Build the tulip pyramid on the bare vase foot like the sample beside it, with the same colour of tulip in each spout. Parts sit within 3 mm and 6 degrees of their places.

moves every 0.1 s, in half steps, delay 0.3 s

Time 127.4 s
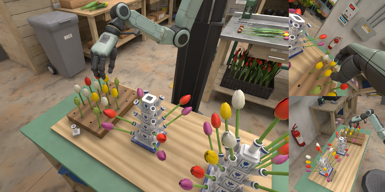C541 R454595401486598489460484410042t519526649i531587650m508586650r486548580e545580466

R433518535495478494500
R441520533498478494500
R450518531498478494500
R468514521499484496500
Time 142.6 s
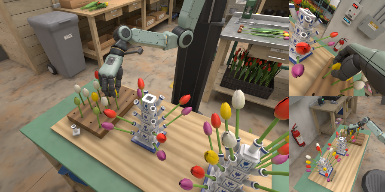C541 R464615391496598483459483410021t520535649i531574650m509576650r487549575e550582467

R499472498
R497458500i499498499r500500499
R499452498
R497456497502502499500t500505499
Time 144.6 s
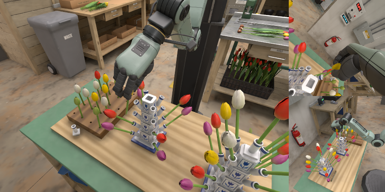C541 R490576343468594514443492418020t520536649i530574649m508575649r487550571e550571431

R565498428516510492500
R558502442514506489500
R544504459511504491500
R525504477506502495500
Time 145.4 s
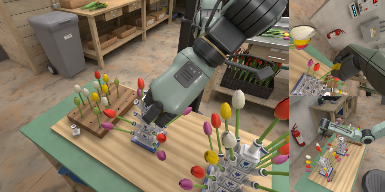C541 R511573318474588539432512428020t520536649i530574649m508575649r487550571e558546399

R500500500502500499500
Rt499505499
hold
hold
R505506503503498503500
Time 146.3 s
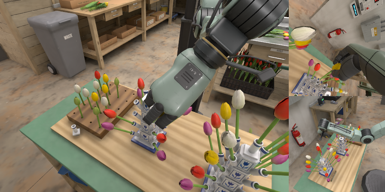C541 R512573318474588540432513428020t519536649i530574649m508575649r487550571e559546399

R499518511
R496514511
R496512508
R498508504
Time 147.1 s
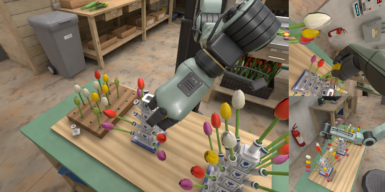C541 R513579322470586542433513427020t519536649i530574649m508575649r487550571e560551403

R499520508503500500500
R498522510503500500500
R496520508
R498518507503500500500
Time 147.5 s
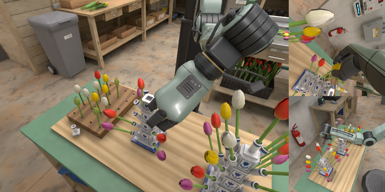C541 R513581322470585543433514427020t519536649i530574649m508575649r487550571e560551403

R499514506
R499508506t500503499i500499500
Rt500501500m500499500
Rt500499500i500501500m500501500
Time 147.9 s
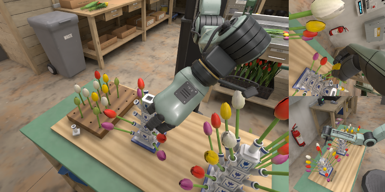C541 R512586324470584545433515428020t519536649i530574649m508575649r487550571e560553404

hold
R500502500t500499500i500502500m500501500
Rt500499500m500501500
Rt500497500i500503500m500503500
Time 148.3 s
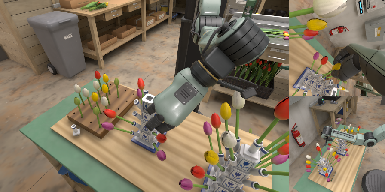C541 R512586325470584545433515427022t519535649i530574650m508576650r487550571e560553405

Rt500495500i500505500m500506500r500499502
Rt500497500i500505500m500505500r500498505
Ri500504500m500502500r500499506
Rr500499505
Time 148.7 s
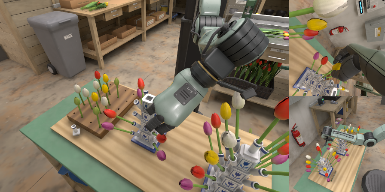C541 R512587325470584545433515428026t519533649i530577650m508579649r487550572e560553405

Rr500500503
Rr500500502
hold
Rr500500501
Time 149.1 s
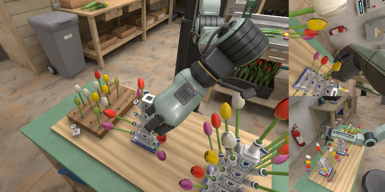C541 R512587325470584545433515428032t519530649i530582650m508582649r487549578e560553405

R500498500t501498500i500502500m500502500
R502490493t501495500i500505500m500505500
R505480488
R509470480t500497500
R509464477
R505470481
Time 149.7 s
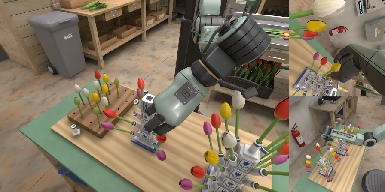C541 R512585324470584545433515427039t520527649i530585650m508585649r487549580e560553404

R495480491498502501500
R475490508496502501500
R455494521496502501500
R436496535496502501500
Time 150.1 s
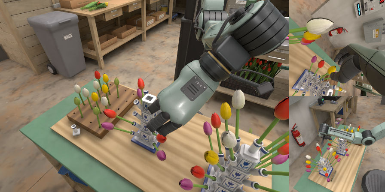C541 R514579320470584545433515428042t520526649i530586650m508587650r487549580e561547400

R420498545493502501500
R415504557491502502500
R418510565490502503500
R424518571488504505500
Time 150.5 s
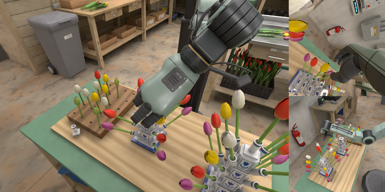C541 R503577325470585542431511428042t520526649i530587650m508587650r487549580e557550403

R430524576485506504500
R437532581485506504500
R441538582485506504500
R441540580485504504500
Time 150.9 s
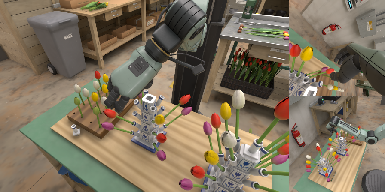C541 R485580339469588535429504429042t520526649i530587650m508587650r487549580e550559414

R440540578487504503500
R437540575488504502500
R436540573488504502500
R432538572490504500500
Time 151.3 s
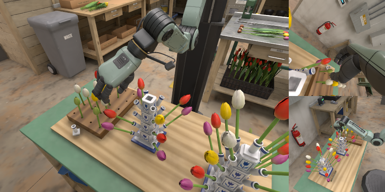C541 R471588356468591526427494432042t520526649i530587650m508587650r487549580e548570431

R432538569492504499500
R437534559492504499500
R447528549493502501500
R463520533494502502500
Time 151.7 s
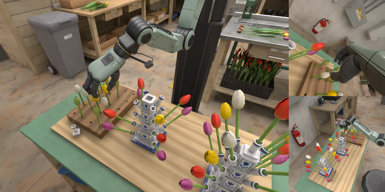C541 R456597372469593519425488435042t520526649i530587650m508587650r487549580e546575445

R478512518496502501500
R491504508
hold
R500500500
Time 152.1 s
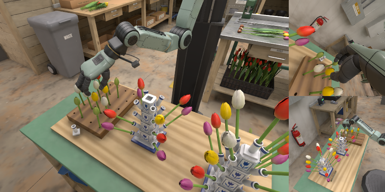C541 R446603381469594515424485437042t520526649i530587650m508587650r487549580e544577451

hold
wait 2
R498508501
R497518503498500501500t500503500m500499500
R494530502t500505500i500496500m500496500
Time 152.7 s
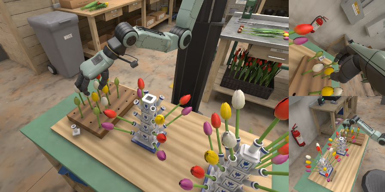C541 R445603382470594514424485437042t520526649i530587650m508587650r487549580e544577452

R493538504
R494538505500498500500m500496500
R495532504t500503499i500501500m501500500
R497524503t500505499i500499500m500499500r500500497
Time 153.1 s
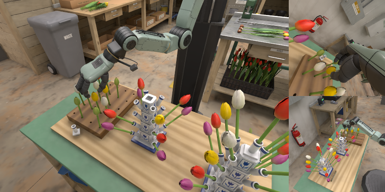C541 R444608382469594514424484437037t520529649i530585650m508584650r487549580e545577452

R498516501t500499500i500501500m500501500r500499500
R500508500t500502500i500499500m500498500r500500499
R500502500t500502500i500499500m500498500r500501497
Ri500498500r500500496
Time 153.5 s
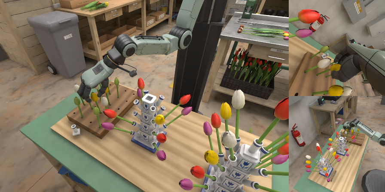C541 R443615383469594514424484437031t520533648i530583650m508583650r487549578e545578454

Rm500498500r500500496
Rt500503500i500498500r500500497
Rm500498500r500501497
Ri500498500
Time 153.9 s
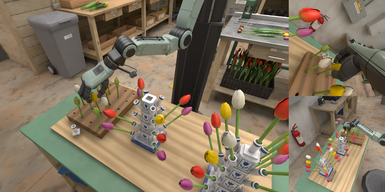C541 R443615383469594514424484437028t520534648i530582650m508581649r487549575e545578454

Rt500504499i500498500m500498499r500501498
Rm500497499
hold
Ri500499500
hold
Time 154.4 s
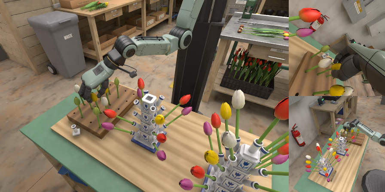C541 R443615383469594514424484437025t520536648i530579650m508579649r487550571e545578454

R500498500
R500490500
R500480500
R497466500
R497454500
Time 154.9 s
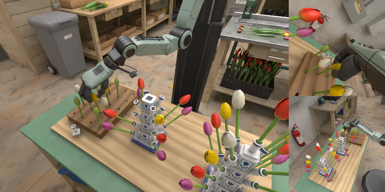C541 R443615383469594514424484437023t520536648i530578650m508579649r486550571e545578454

R496446498500500497500
R496444495500496497500
R491436489503492497500
R489428480505490496500
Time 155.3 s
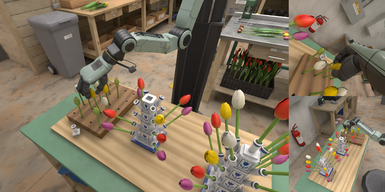C541 R443608383469594513424484437023t520536648i530578650m508579649r486550571e544577453

R489416468505486496500
R494412461508484494500
R502412452508484491500
R511418444509482485500
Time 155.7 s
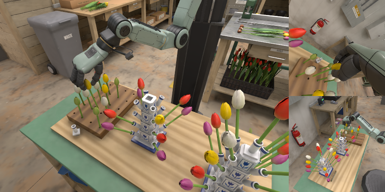C541 R441594380470595513427487433023t520536648i530578650m508578649r486550571e538574448

R524428438509482480500
R535440432508484475500
R547460431504488471500
R554478430502490467500
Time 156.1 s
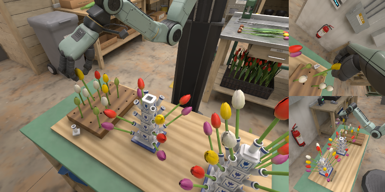C541 R442575370475596516436496423023t520536648i530578650m508578649r486550571e527564437

R562498434499492467500
R564510439496496467500
R557522450494500471500
R545524463494502477500
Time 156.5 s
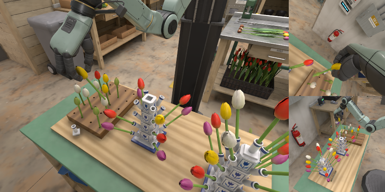C541 R453566355494598518445512417023t520536648i530578650m508578649r486550571e520551424

R530520480494502484500
R515512493495500491500
hold
R500502500499500498500
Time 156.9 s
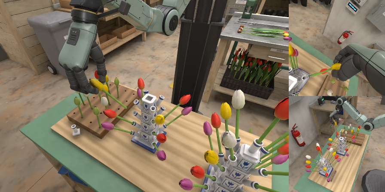C541 R466570344515598516450521416023t520536648i530578650m508578649r486550571e520547419

R500500500499500498500
hold
hold
R500500500
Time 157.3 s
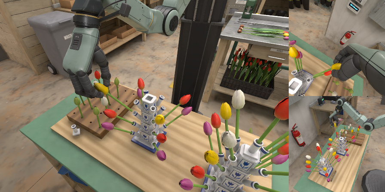C541 R468571343519597514451522416023t520536648i530578650m508578649r486550571e520548420

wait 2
R502504506498500501500
R503508513497502503500
R502512519497502503500
R504510520497502503500
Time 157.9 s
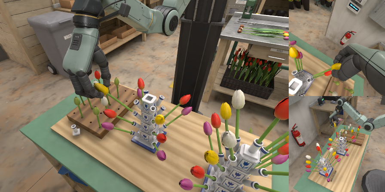C541 R468572343519597514451522416023t520536648i530578650m508578649r486550571e520548420

R506512513
R508514506
R510516502t499503500
R510516502
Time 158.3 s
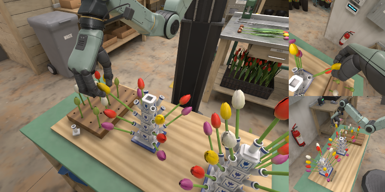C541 R469574347518598511449519416023t520536648i530578650m508578649r486550571e522552423

R510514502i500499500
R508512501m500497500
R506506501t500504499i500498500
hold
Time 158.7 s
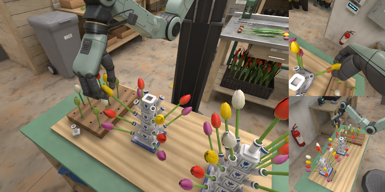C541 R471578347518598511449519416023t520537649i530578650m508578649r486550571e524555425

R500500500498500501500m500497499
Rt500505499
hold
R500500500m500497499
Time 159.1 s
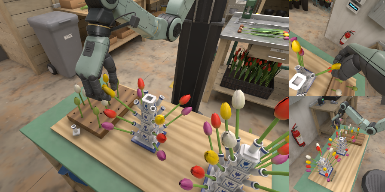C541 R472579347518598511449519416022t520537649i530577650m508578650r486550571e525556426

R503506500502500499500
R506514501
R508520501500500497500
R510522502500500497500
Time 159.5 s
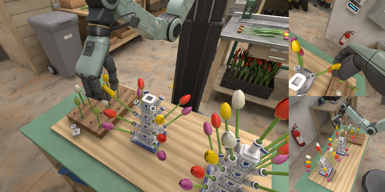C541 R472579347517598511449518416021t520537649i530577650m508578650r486550571e525556426

R508520504500500497500
R507516502500500497500
R506512501
R504508502t500503499
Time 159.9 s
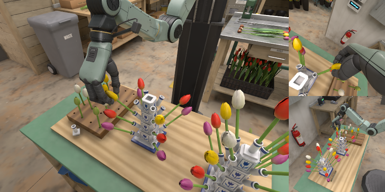C541 R474583348519597511450520416021t520537649i530577650m508578650r486550571e526558427

R503504500t500501500m500499500
Rt500499500i500501500m500501500
hold
Rt500499500i500502500m500501500
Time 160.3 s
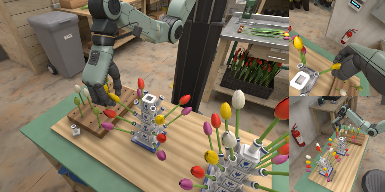C541 R475585348520597511450520416021t520537648i530577650m508578650r486550571e527559428

Rt500499500m500501500
Rt500496500i500503500m500503500
Rt500492500i500506500m500507500r500499503
Rm500506500r500499505
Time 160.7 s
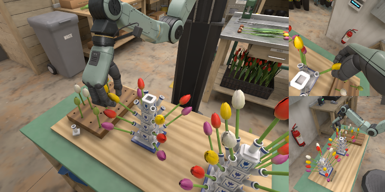C541 R475586348520597511450520416024t519536649i530579650m508579650r486550571e527559428

Rm500503500r500499506
Rr500499505
hold
Rr500500502
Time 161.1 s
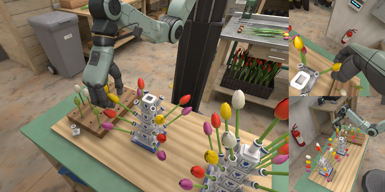C541 R475586348520597511450520416037t519529649i530584650m508585650r487549575e527559428

hold
Rr500500501
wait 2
R494492499t500498500i500502500m500501500
R490480498
R483466496
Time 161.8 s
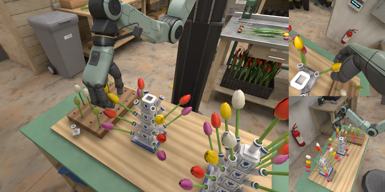C541 R475586348520597511450520416038t519528649i530585650m508585650r487548579e527559428

R479458494m500501500
R480464498
R481476505498500501500
R474486522495498507500
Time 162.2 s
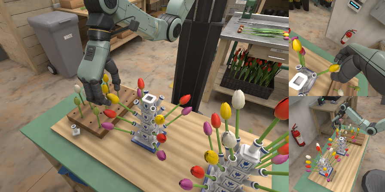C541 R472580347520597511450520416041t519526649i530587650m508586650r487548580e525557426

R462490539493498511500
R454500561492496512500
R450514578489494512500
R459530586490492510500
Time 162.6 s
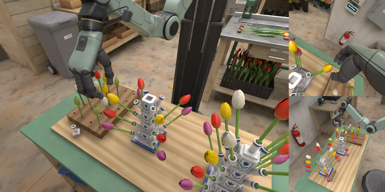C541 R467576350517598509450517415042t519526649i530587650m508587650r487548580e522554426

R472544588494490508500
R482554588495490507500
R489558584498492504500
R492562582500494503500
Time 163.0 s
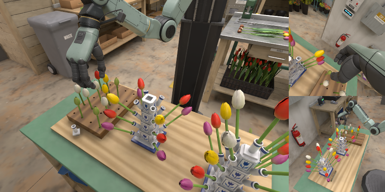C541 R456580367508600503454506412042t519526649i530587650m508587650r487548580e521561438

R491562580501496502500
R490558573
R490546557501500502500
R492532538
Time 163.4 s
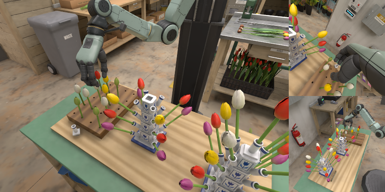C541 R454593385505600501459503409042t519526649i530587650m508587650r487548580e526569451

R497520521
R499510508
R500504503
hold
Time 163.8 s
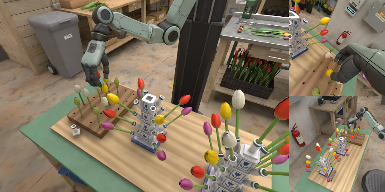C541 R451602396504600501459503409042t519526649i530587650m508587650r487548580e530573458

hold
hold
R500510500
R501520502
R503532503498498501500
